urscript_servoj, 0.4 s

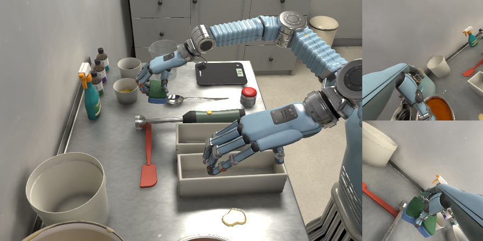R joints 94 89 -85 83 93 -40 15, 668 -397 150, 0 -1 -100, 100 6 0, 46, tips 17 58 128, 25 120 128, 6 121 128, -11 118 123, -28 119 106. L joints 122 78 -57 117 90 -97 68, 471 130 372, 0 0 -100, -100 0 0, 108, tips 16 -23 126, 25 -155 127, 6 -155 127, -11 -156 122, -28 -156 103. Torso joints 328. Camera 604 568 870, -2 -74 -67, -100 3 -1
servoj([1.6342, 1.5487, -1.4890, 1.4408, 1.6294, -0.6958, 0.2686]) # right
rq_move(147) # right
set_thumb([0.017, 0.058, 0.128]) # right
set_index([0.025, 0.120, 0.128]) # right
set_middle([0.006, 0.121, 0.128]) # right
set_ring([-0.011, 0.118, 0.123]) # right
set_little([-0.028, 0.119, 0.106]) # right
servoj([2.1311, 1.3567, -1.0027, 2.0402, 1.5656, -1.6933, 1.1795]) # left
rq_move(0) # left
set_thumb([0.016, -0.023, 0.126]) # left
set_index([0.025, -0.155, 0.127]) # left
set_middle([0.006, -0.155, 0.127]) # left
set_ring([-0.011, -0.156, 0.122]) # left
set_little([-0.028, -0.156, 0.103]) # left
set_torso([0.328])

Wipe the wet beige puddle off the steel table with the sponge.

servoj([1.6347, 1.6182, -1.4678, 1.6525, 1.8117, -0.6631, 0.0354]) # right
rq_move(183) # right
set_thumb([0.016, 0.062, 0.128]) # right
set_index([0.025, 0.117, 0.127]) # right
set_middle([0.006, 0.120, 0.127]) # right
set_ring([-0.011, 0.116, 0.123]) # right
servoj([2.1306, 1.3570, -1.0030, 2.0412, 1.5644, -1.6928, 1.1803]) # left
